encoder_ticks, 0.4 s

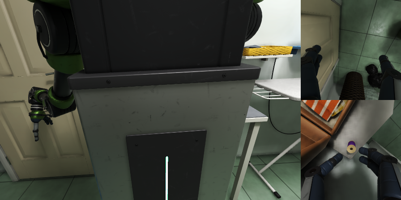R joints -29 55 48 -41 -90 -106, 729 49 865, 5 0 -100, -65 76 -4, 37, tips 0 -28 145, 12 26 146, -12 26 147. L joints 47 36 56 -28 -112 -48, 448 677 703, 11 10 -99, -99 -3 -12, 126, tips 0 75 145, 12 -74 147, -12 -74 147. Torso joints 494. Base. Camera -350 34 1200, 92 -5 -39, -7 -100 -4
1721,2671,2593,1587,1028,845,37,0,-28,145,12,26,146,-12,26,147,2578,2461,2690,1726,776,1497,126,0,75,145,12,-74,147,-12,-74,147,494,0,0,2048

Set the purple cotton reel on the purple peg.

1724,2668,2574,1591,1042,863,39,0,-29,145,12,27,146,-12,27,146,2578,2461,2690,1726,776,1497,126,0,75,145,12,-74,147,-12,-74,147,494,0,0,2048
